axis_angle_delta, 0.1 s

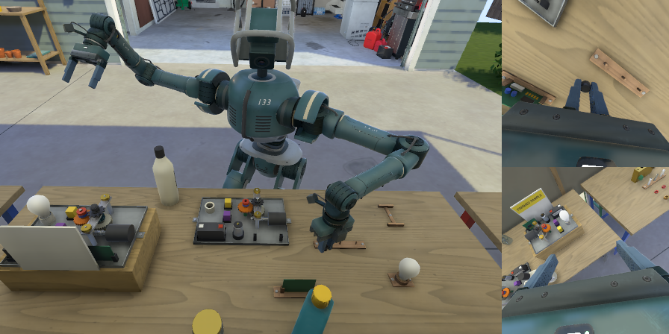R 426 -467 408, 72 7 -69, 10 -100 0, 110. L 366 407 60, 0 -1 -100, -79 62 -1, 17. Base. Camera 917 448 743, -69 -38 -61, -49 87 2

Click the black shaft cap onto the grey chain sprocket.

left position: 0.2 -4.9 1.4; rotation: -0.98 0.18 -0.05 0.2; gripper: 1.0
base: 0.0 0.0 0.0
